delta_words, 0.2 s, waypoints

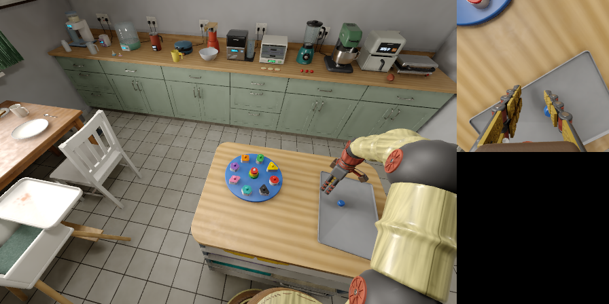R 488 796 476, -1 100 1, 75 0 66, 44. Base. Camera 916, 0 75 66, 100 0 0

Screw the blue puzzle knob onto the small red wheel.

R right 53 down 7 near 20 ccw 4 B500500500
